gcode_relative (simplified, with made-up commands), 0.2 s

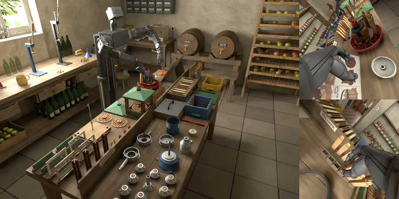R 543 -218 168, 0 -1 -100, 98 20 0, 27, tips 13 19 104, 20 59 105, 5 60 105, -8 34 55, -18 33 50. L 431 243 179, 0 0 -100, -48 88 0, 47, tips 12 -9 105, 20 -68 105, 5 -69 106, -8 -34 56, -18 -33 50. Base. Camera 1334 -1715 907, -41 78 -47, 89 46 -2

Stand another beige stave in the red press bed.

T1 G91 G1 X22.1 Y-22.5 Z-2.4 A0.3 B0.2 C-4.5 S27.3
T2 G91 G1 X0.0 Y0.0 Z0.0 A0.0 B0.0 C0.0 S47.3
